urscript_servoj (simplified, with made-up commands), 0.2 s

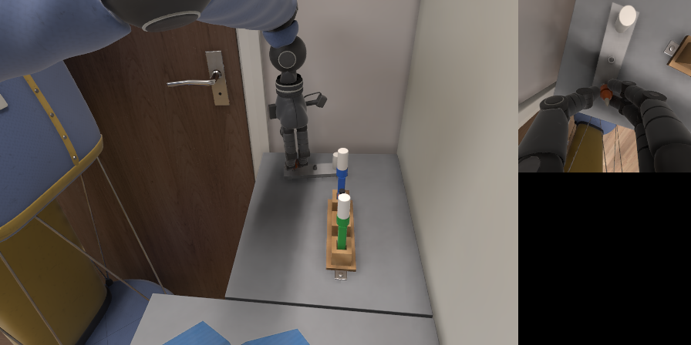R joints 106 -7 -109 95 -69 13 -106, 628 268 51, 0 -1 -100, 46 -89 1, 10, tips 0 -17 176, 15 14 177, -15 16 178. Torso joints 609. Camera 821 -468 590, -29 74 -60, 95 30 -9
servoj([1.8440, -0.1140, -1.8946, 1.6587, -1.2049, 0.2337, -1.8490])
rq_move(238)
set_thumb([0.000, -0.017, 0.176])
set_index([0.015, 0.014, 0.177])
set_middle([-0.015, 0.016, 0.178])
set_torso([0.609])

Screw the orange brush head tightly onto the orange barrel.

servoj([1.8804, -0.0629, -1.8779, 1.6765, -1.2372, 0.2821, -1.7377])
rq_move(255)
set_thumb([0.000, -0.009, 0.173])
set_index([0.015, 0.008, 0.175])
set_middle([-0.015, 0.008, 0.175])
